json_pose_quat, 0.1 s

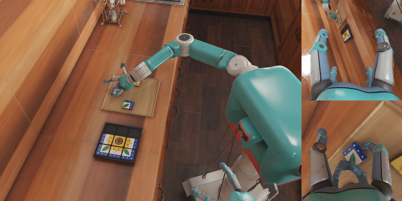R 594 -486 27, 58 -31 -75, -66 36 -66, 46, tips 0 -76 122, 36 0 123, 0 -17 79, -36 0 123. L 444 267 376, 14 -73 -67, -92 16 -37, 126, tips 0 73 123, 73 0 123, 0 -73 123, -73 0 123. Base. Camera 687 465 1076, -18 -61 -77, -96 28 0
{"right": {"position": [0.594, -0.486, 0.027], "rotation": [0.181, -0.480, 0.804, -0.301], "gripper": 0.046, "thumb": [0.000, -0.076, 0.122], "index": [0.036, 0.000, 0.123], "middle": [0.000, -0.017, 0.079], "ring": [-0.036, 0.000, 0.123]}, "left": {"position": [0.444, 0.267, 0.376], "rotation": [0.171, 0.532, -0.742, 0.370], "gripper": 0.126, "thumb": [0.000, 0.073, 0.123], "index": [0.073, 0.000, 0.123], "middle": [0.000, -0.073, 0.123], "ring": [-0.073, 0.000, 0.123]}, "base": [0.000, 0.000, 0.000]}

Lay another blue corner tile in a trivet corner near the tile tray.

{"right": {"position": [0.594, -0.486, 0.021], "thumb": [0.000, -0.077, 0.122]}}
